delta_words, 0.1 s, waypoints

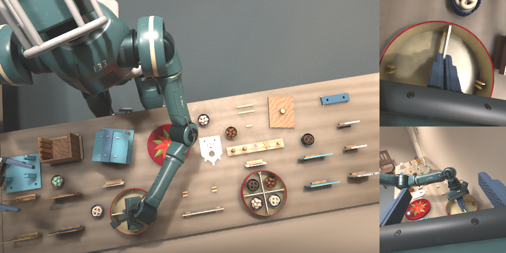R -477 811 -12, 97 9 -22, -22 -1 -98, 110. L -253 1138 -112, -50 86 -7, -15 -1 99, 2. Base. Camera 1182, 0 98 20, 100 0 0

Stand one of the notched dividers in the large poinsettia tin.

R right 0 cw 1 L down 18 cw 1 close 1 B500500500
